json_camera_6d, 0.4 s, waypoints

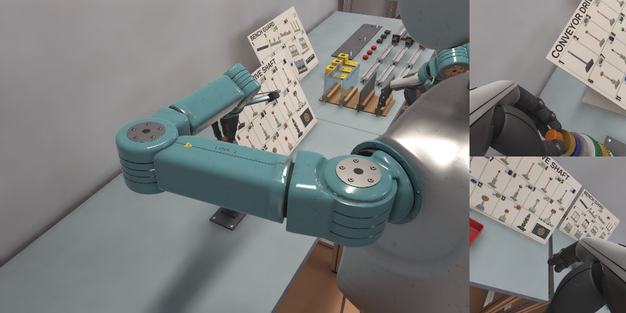R 468 -128 1147, 6 79 61, -54 -49 69, 96, tips 15 -12 123, 21 106 124, 4 106 125. L -22 -45 1006, 5 79 60, 52 49 -70, 11, tips 16 -33 124, 24 -57 125, 6 -60 125. Base. Camera 844, -6 -79 -61
{"right": {"position": [0.468, -0.128, 1.147], "rotation": [-0.841, 0.372, -0.393, -0.538, -0.490, 0.686], "gripper": 0.096, "thumb": [0.015, -0.012, 0.123], "index": [0.021, 0.106, 0.124], "middle": [0.004, 0.106, 0.125]}, "left": {"position": [-0.022, -0.045, 1.006], "rotation": [0.852, -0.352, 0.388, 0.521, 0.494, -0.696], "gripper": 0.011, "thumb": [0.016, -0.033, 0.124], "index": [0.024, -0.057, 0.125], "middle": [0.006, -0.060, 0.125]}, "base": [0.000, 0.000, 0.000]}

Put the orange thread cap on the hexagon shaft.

{"right": {"position": [0.468, -0.127, 1.147], "rotation": [-0.841, 0.372, -0.393, -0.538, -0.490, 0.686], "gripper": 0.096, "thumb": [0.015, -0.012, 0.123], "index": [0.021, 0.106, 0.124], "middle": [0.004, 0.106, 0.125]}, "left": {"position": [-0.022, -0.042, 1.008], "rotation": [0.852, -0.352, 0.388, 0.521, 0.495, -0.696], "gripper": 0.013, "thumb": [0.015, -0.031, 0.124], "index": [0.024, -0.059, 0.126], "middle": [0.006, -0.062, 0.125]}, "base": [0.000, 0.000, 0.000]}
